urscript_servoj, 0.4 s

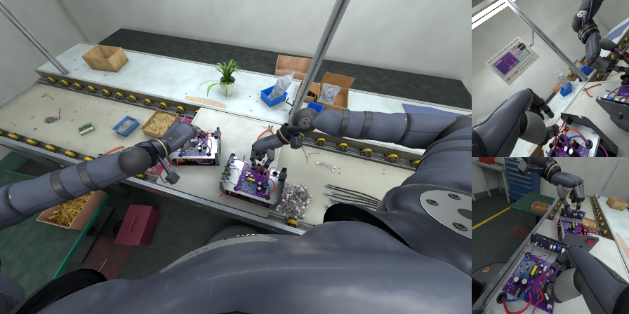R joints 63 67 -88 120 99 -46 -11, 354 -161 207, -38 15 -91, 51 85 -7, 5, tips 15 32 124, 16 61 125, 6 44 74, -10 40 66, -22 39 59. L joints 59 53 -87 124 4 -26 56, 481 39 269, 41 -36 -84, -47 70 -54, 5, tips 15 -32 124, 15 -61 125, 6 -43 74, -10 -40 66, -21 -39 60. Torso joints 760. Base. Head -13 60. Camera 115 -15 730, 49 -11 -86, -23 -97 0
servoj([1.1021, 1.1769, -1.5385, 2.0952, 1.7356, -0.7954, -0.1863]) # right
rq_move(242) # right
set_thumb([0.015, 0.032, 0.124]) # right
set_index([0.016, 0.061, 0.125]) # right
set_middle([0.006, 0.044, 0.074]) # right
set_ring([-0.010, 0.040, 0.066]) # right
set_little([-0.022, 0.039, 0.059]) # right
servoj([1.0374, 0.9312, -1.5228, 2.1686, 0.0770, -0.4462, 0.9837]) # left
rq_move(241) # left
set_thumb([0.015, -0.032, 0.124]) # left
set_index([0.015, -0.061, 0.125]) # left
set_middle([0.006, -0.043, 0.074]) # left
set_ring([-0.010, -0.040, 0.066]) # left
set_little([-0.021, -0.039, 0.060]) # left
set_torso([0.760])
set_base([0.000, 0.000, 0.0000])
set_head([-0.2288, 1.0409])

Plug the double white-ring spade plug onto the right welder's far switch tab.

servoj([1.1211, 1.1841, -1.5162, 2.0809, 1.7764, -0.8299, -0.2063]) # right
rq_move(244) # right
set_thumb([0.015, 0.033, 0.124]) # right
set_index([0.015, 0.061, 0.125]) # right
set_little([-0.021, 0.039, 0.059]) # right
servoj([1.0358, 0.9318, -1.5222, 2.1685, 0.0756, -0.4454, 0.9841]) # left
set_index([0.015, -0.062, 0.125]) # left
set_little([-0.022, -0.039, 0.059]) # left
